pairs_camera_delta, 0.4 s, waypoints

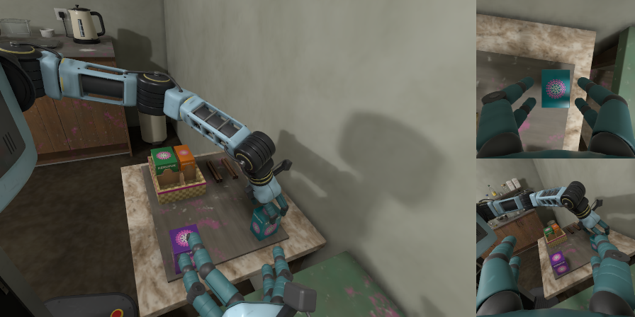R -5 139 336, -24 -44 86, 88 28 38, 112, tips 19 -66 131, 19 66 131, -19 66 131, -19 -66 131. L 83 132 668, 22 67 71, 54 53 -66, 63, tips 19 40 131, 19 -40 131, -19 -40 131, -19 40 131. Base. Camera 1360, 10 -81 -57

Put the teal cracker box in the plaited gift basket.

R: position x=+0 y=+0 z=+0 rotation rx=+0.0 ry=+0.0 rz=+0.0 | L: position x=-3 y=+24 z=+18 rotation rx=+0.0 ry=+0.0 rz=-0.1 grip=+1 thumb thumb_x=+0 thumb_y=-1 thumb_z=+0 index index_x=+0 index_y=+0 index_z=+0 middle middle_x=+0 middle_y=+0 middle_z=+0 ring ring_x=+0 ring_y=+0 ring_z=+0 | base forward=+0 left=+0 turn_left=+0.0
